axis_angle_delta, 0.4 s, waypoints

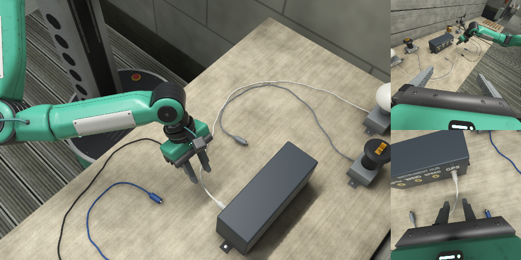R 663 -347 98, 44 -11 -89, -22 -97 1, 32. L 495 134 347, 32 -80 -50, -92 -38 3, 110. Camera 889 -692 932, -30 45 -84, 84 55 -1

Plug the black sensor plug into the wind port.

right position: -11.7 4.2 -2.7; rotation: 0.02 0.11 -0.99 2.8
left position: 0.0 0.0 0.0; rotation: 0.85 -0.45 0.26 0.1
